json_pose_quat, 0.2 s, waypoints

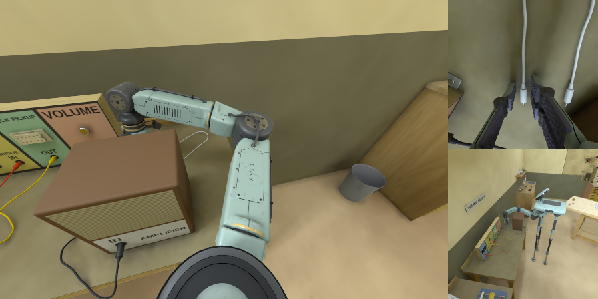R 645 275 22, -9 8 -99, -64 -77 0, 25. Base. Head -2 45. Camera 238 -3 479, 71 -2 -70, -3 -100 0
{"arm": {"position": [0.645, 0.275, 0.022], "rotation": [0.020, -0.938, 0.342, 0.056], "gripper": 0.025}, "base": [0.000, 0.000, 0.000], "head": [-0.033, 0.780]}

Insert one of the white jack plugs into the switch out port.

{"arm": {"position": [0.645, 0.275, 0.020], "rotation": [0.021, -0.936, 0.347, 0.053]}, "head": [-0.015, 0.770]}
